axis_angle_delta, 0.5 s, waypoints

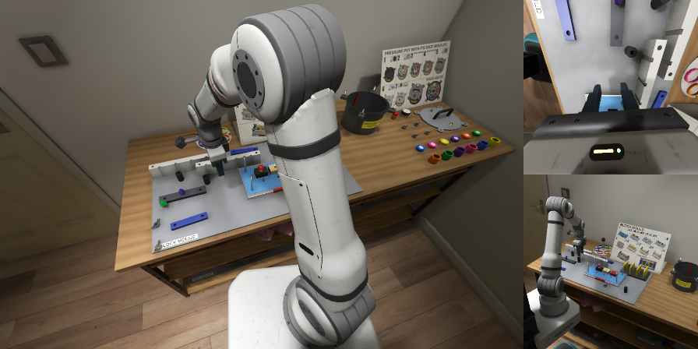R 487 241 131, 1 -1 -100, 95 31 1, 35. Base. Camera 0 142 678, 63 -6 -77, -10 -99 0

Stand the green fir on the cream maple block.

position: -5.3 18.9 -3.3; rotation: 0.01 0.12 -0.99 5.6
base: 0.0 0.0 0.0
